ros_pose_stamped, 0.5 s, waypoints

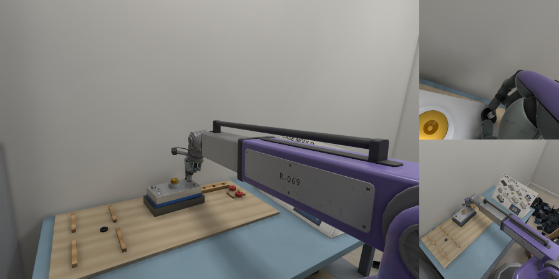R 834 137 87, 2 7 -100, 100 -9 1, 1, tips 16 31 105, 18 63 105, 7 32 70, -8 29 64, -17 31 57. Base. Camera -63 308 473, 94 -27 -23, -27 -96 4
pose: {position: {x: 0.8342, y: 0.1371, z: 0.0867}, orientation: {x: -0.739, y: -0.673, z: -0.030, w: 0.021}}
gripper: {position: 0.0012}
thumb: {thumb_x: 0.0163, thumb_y: 0.0313, thumb_z: 0.1048}
index: {index_x: 0.0182, index_y: 0.0627, index_z: 0.1046}
middle: {middle_x: 0.0066, middle_y: 0.0324, middle_z: 0.0697}
ring: {ring_x: -0.0081, ring_y: 0.0287, ring_z: 0.0642}
little: {little_x: -0.0175, little_y: 0.0309, little_z: 0.0569}
base: {forward: 0.0000, left: 0.0000, turn_left: 0.000}

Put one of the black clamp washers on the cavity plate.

pose: {position: {x: 0.8335, y: 0.1367, z: 0.0792}, orientation: {x: -0.739, y: -0.673, z: -0.030, w: 0.021}}
gripper: {position: 0.0000}
thumb: {thumb_x: 0.0172, thumb_y: 0.0384, thumb_z: 0.1003}
index: {index_x: 0.0201, index_y: 0.0520, index_z: 0.0981}
middle: {middle_x: 0.0066, middle_y: 0.0324, middle_z: 0.0704}
ring: {ring_x: -0.0086, ring_y: 0.0289, ring_z: 0.0629}
little: {little_x: -0.0168, little_y: 0.0309, little_z: 0.0573}
